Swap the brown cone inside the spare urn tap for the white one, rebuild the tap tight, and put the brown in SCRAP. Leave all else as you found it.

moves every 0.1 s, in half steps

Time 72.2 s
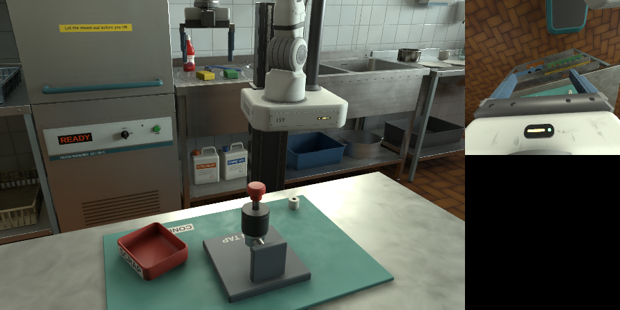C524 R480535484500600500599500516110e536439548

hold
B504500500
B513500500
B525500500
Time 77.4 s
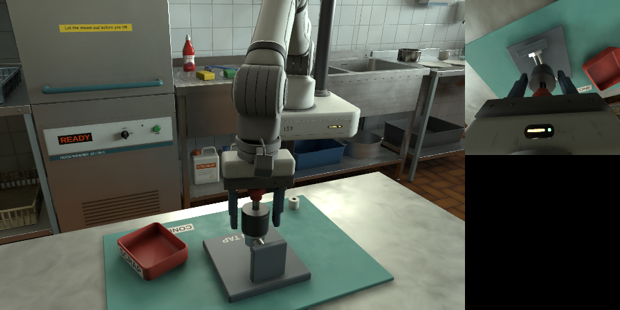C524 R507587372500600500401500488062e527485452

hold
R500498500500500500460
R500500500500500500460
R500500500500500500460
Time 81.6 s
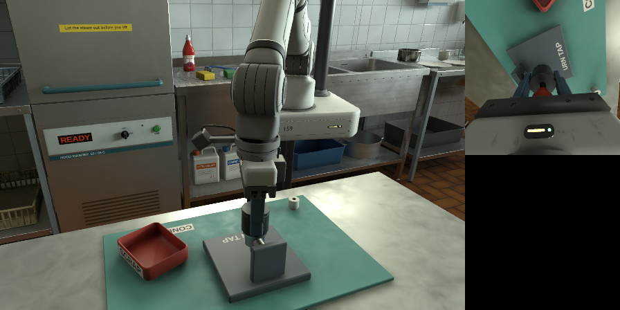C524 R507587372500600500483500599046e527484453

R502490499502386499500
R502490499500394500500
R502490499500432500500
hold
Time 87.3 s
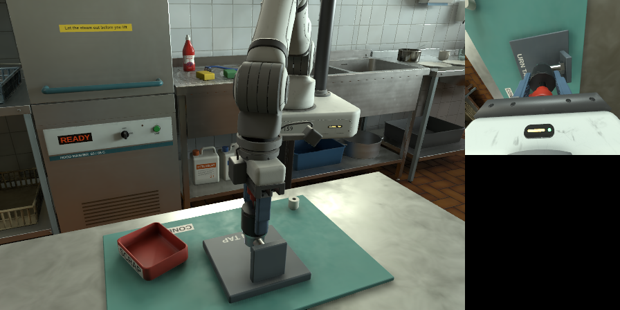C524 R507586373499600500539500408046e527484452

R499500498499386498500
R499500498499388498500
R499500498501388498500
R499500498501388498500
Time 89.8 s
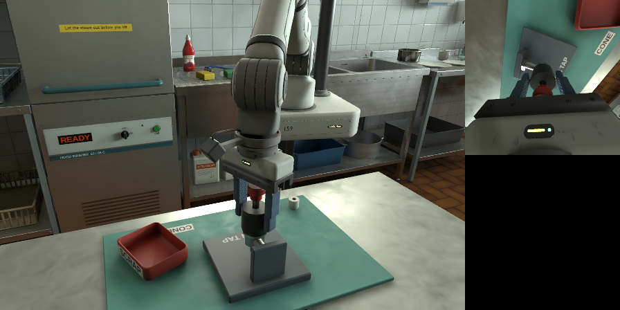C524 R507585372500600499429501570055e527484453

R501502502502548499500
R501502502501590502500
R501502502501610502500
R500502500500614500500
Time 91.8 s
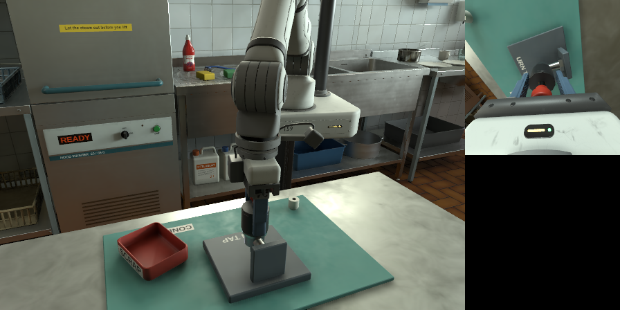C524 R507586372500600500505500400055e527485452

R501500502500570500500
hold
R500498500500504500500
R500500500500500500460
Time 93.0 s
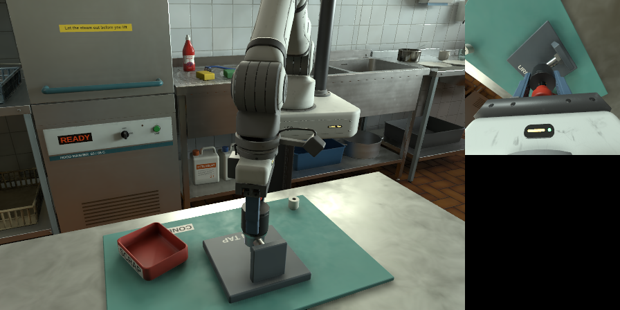C524 R507586372500600500486500401046e527485452

R499500498500388500500
R499500498500384500500
R499500498500382500500
R499500498499382498500
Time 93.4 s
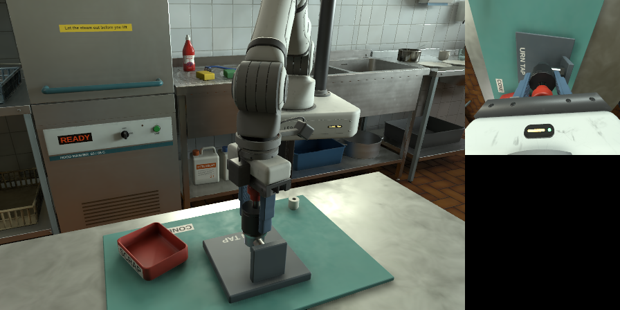C524 R507586372500600500563500422046e527485452

R499500498499382498500
R499500498499382498500
R500498500499384498500
R500498500499384498500
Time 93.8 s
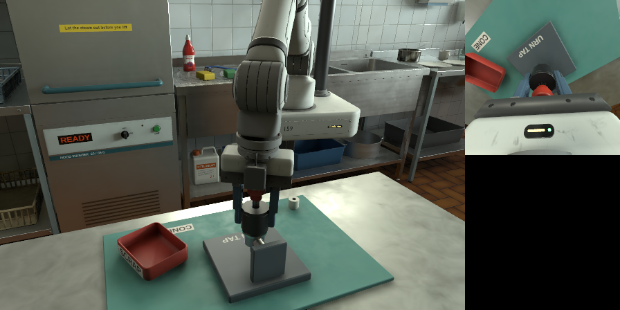C524 R507586372499600500600501495046e527484453

R500498500499382498500
R500496500501384498500
R500496500501384498500
R500496500501384498500
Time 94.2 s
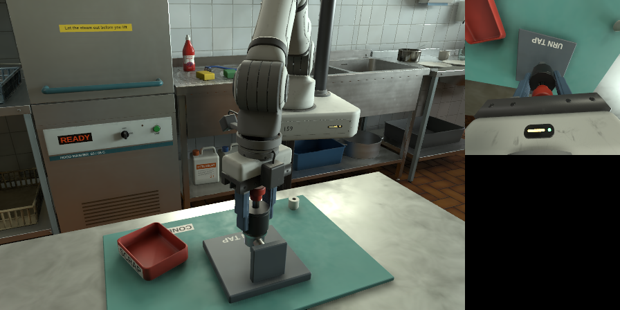C524 R507586372499600500578501563046e527484453

R500496500501384498500
R500494500501384498500
R500494500501384498500
R500494500502384499500
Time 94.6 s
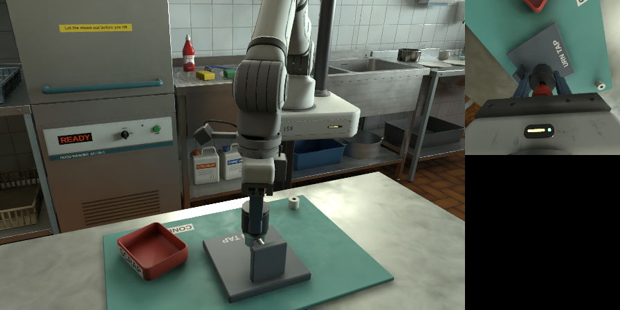C524 R507586372500600499494501600046e527484453

R500494500502384499500
R500494500502392499500
R500494500502432499500
R500494500502474499500
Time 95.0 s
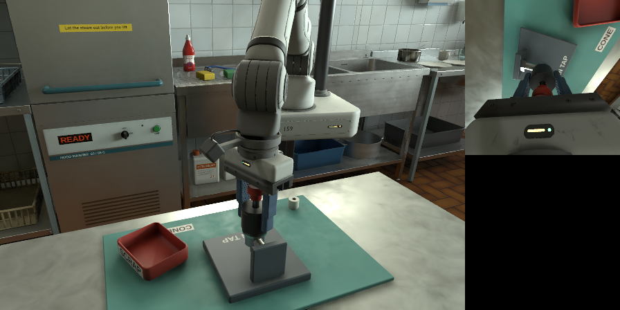C524 R507586372500600499431500572046e527484453

hold
hold
R500494500502500499510
R500494500502500499509
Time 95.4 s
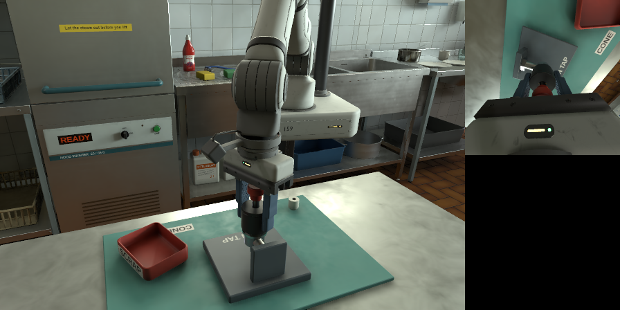C524 R507585372500600499429500571049e527484453

hold
hold
R500502500500508500500
R500500500500546500500
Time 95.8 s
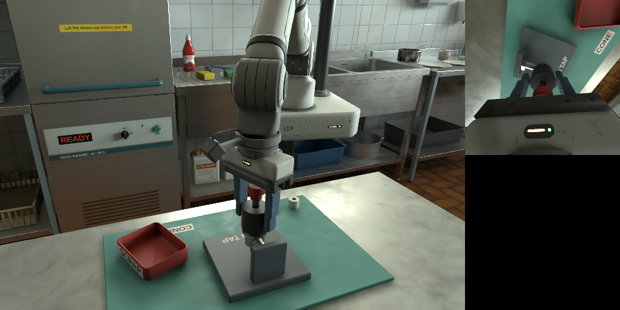C524 R507585372500600500430500571055e527484453

R499500502500588500500
R499502502501610502500
R500502500501616502500
R502502499500616500500
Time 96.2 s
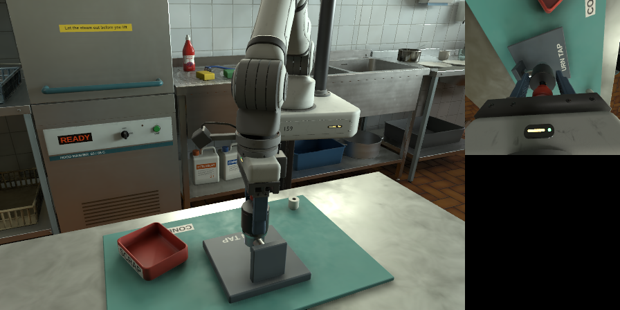C524 R507585372500600500485500599055e527484453

R500500500500616500500
R498500501500616500500
R500500500500616500500
R500502500500616500500
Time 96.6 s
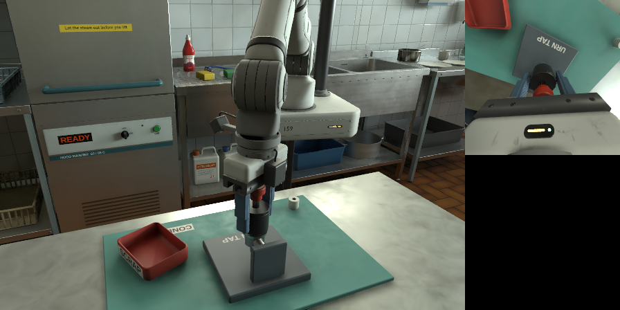C524 R507586372500600500571500570055e527484453

R501500502500614500500
R501500502500614500500
R500498500500616500500
R500500500502616499500
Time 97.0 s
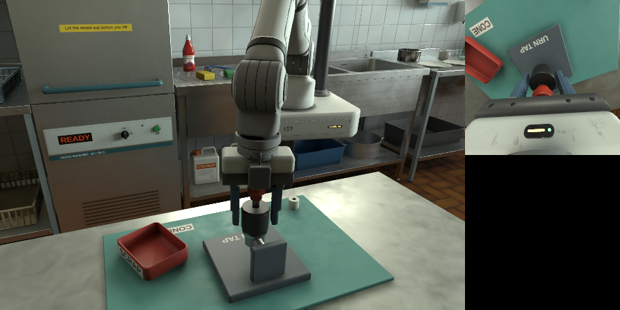C524 R507586372500600500600500494055e527484453

R500500500502616499500
R500500500500616500500
R500498500501616502500
R500498500501614502500
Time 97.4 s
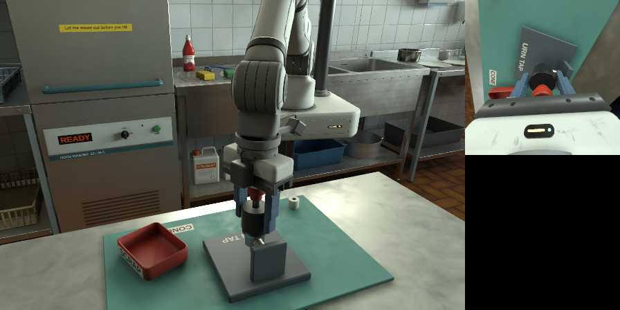C524 R507586372500600500562500422055e527484453

R500500500500614500500
R501500502500616500500
R499498502500608500500
R500498500500570500500
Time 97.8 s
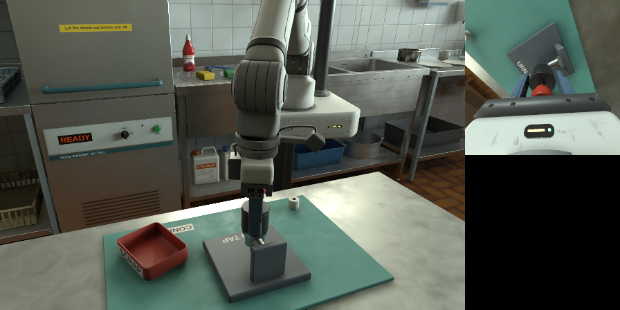C524 R507586372500600500486500401055e527484453

hold
R500500500
R500500500500500500460
R500500500500500500460
R500500500500500500460
hold
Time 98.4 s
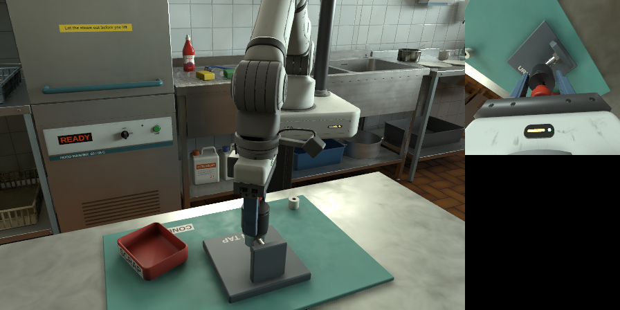C524 R507586372500600500474500403055e527485452

hold
hold
R500498500498500501460
R499498498500500500490
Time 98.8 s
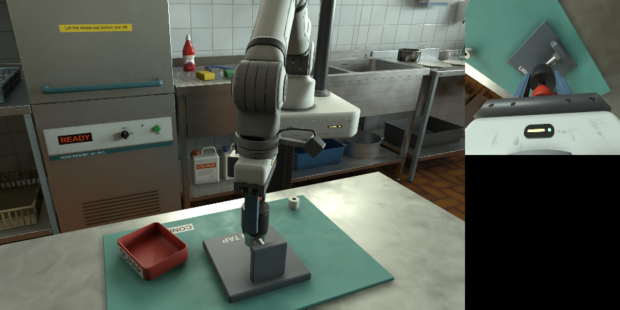C524 R507586372500600500474500403046e527484453

R499498498500492500490
R499498498498452501490
R499498498498410501500
R499498498500388500500
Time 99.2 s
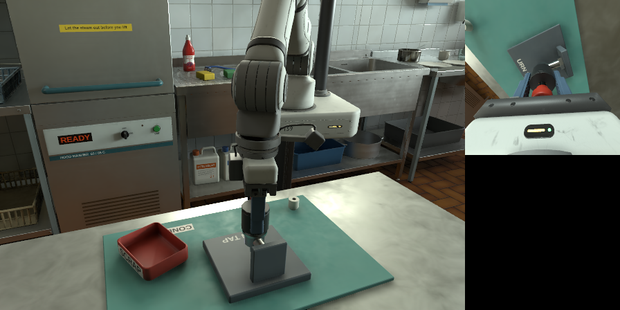C524 R507586372500600500516500401046e527484453

R499498498500384500500
R500498500498384499500
R500498500499384498500
R500498500499384498500
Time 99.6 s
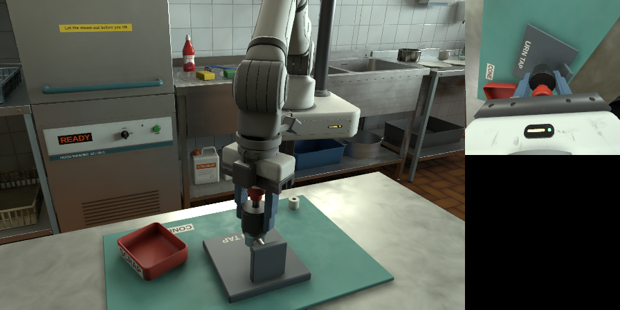C524 R507586372499600500584501446046e527484453

R500498500499386498500
R500498500499386498500
R500496500499384498500
R500496500501384498500
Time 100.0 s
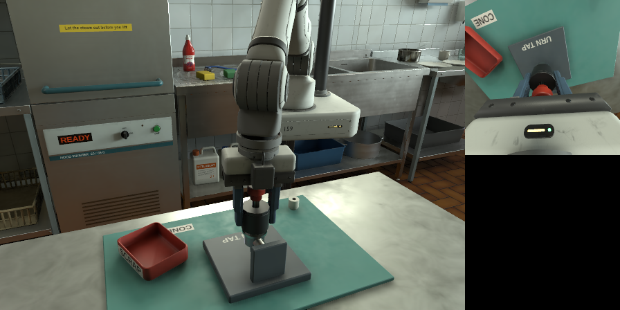C524 R507586372499600500596501526046e527484453

R500494500501384498500
R500494500501384498500
R500494500501384498500
R500492500501384498500
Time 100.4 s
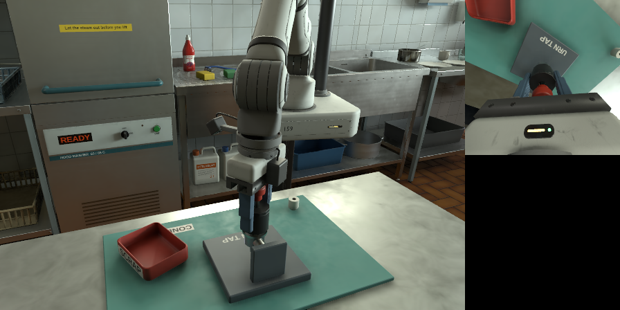C524 R507585372499600499545501589046e527484453

R500492500501384498500
R500490500501384498500
R500490500502384499500
R500490500502384499500
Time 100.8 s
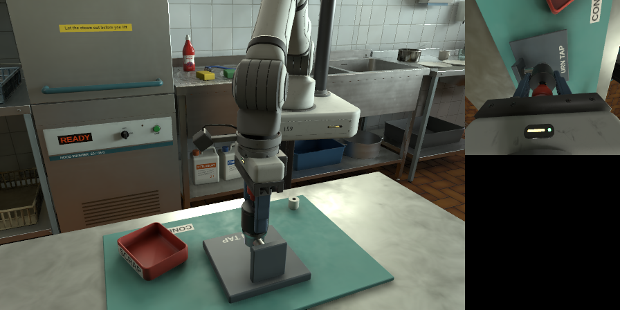C524 R507585372500600499463501593046e527484453

R500490500502392499500
R500490500502432499500
R498490501502474499500
hold
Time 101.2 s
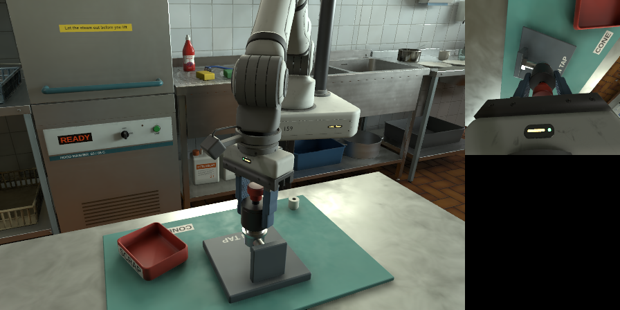C524 R507584372500600500429500571046e527484453

hold
R501500502500500500500
hold
R500486500
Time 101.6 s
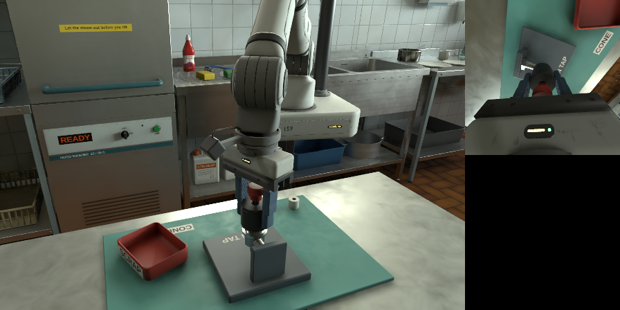C524 R507584372500600500429500571046e527484453

R500460500
R495450514500502500500
R487464538500506500500
R478492564500508500500
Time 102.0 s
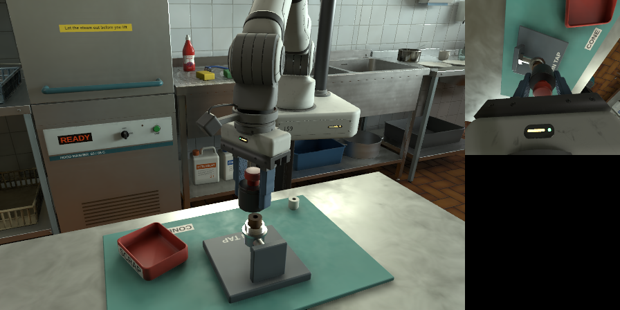C524 R505577377500600500431500573046e527478457

R470512580500512500500
R469534587502512499500
R470552582502512499500
R475570569500510500500
